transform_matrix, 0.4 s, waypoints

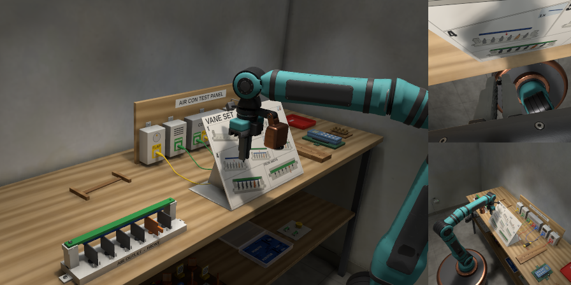R 456 174 170, 0 -1 -100, 10 -100 1, 8. Base. Camera -306 1039 649, 67 -65 -36, -67 -74 6
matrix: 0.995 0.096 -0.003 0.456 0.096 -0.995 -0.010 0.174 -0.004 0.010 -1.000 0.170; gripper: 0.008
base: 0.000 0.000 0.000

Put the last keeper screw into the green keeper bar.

matrix: 0.913 0.408 -0.004 0.478 0.408 -0.913 -0.004 0.343 -0.005 0.002 -1.000 0.158; gripper: 0.000
